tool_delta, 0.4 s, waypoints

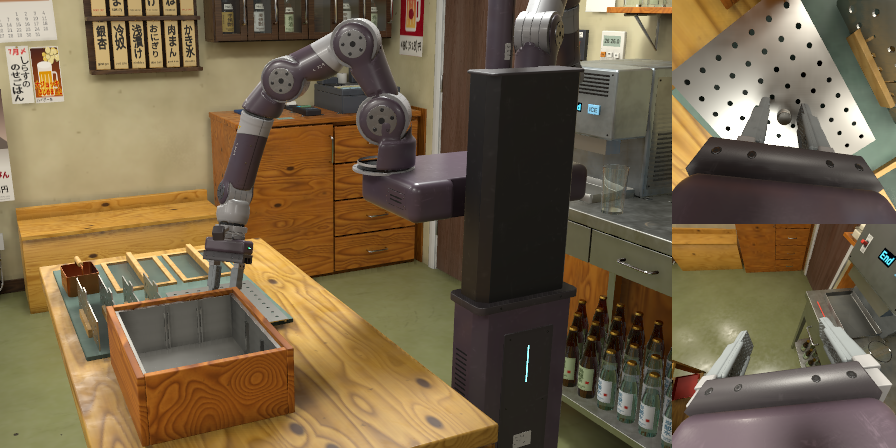R 536 284 2124, -17 50 85, 92 -24 32, 94. L -245 604 1549, -11 94 -32, -94 0 34, 40. Base. Camera 1464, 0 28 96, 100 0 0

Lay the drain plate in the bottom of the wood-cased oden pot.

R500500500 L503500494500500500460 B500500500
